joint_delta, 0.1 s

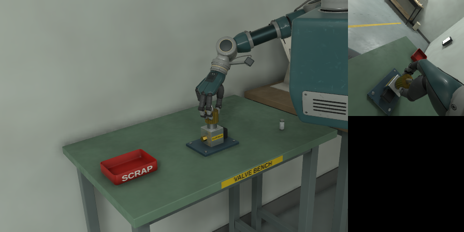R joints 91 71 -109 103 121 -51 -65, 462 -229 119, 0 0 -100, 16 99 0, 34, tips 15 23 124, 24 71 125, 6 74 125, -10 42 56, -22 42 51. Torso joints 770. Base. Camera -107 854 604, 52 -77 -37, -84 -54 -6

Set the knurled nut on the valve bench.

R484422527400569316246486t503533488i498484495m500482494r500500500l501500500 T497 B500500500
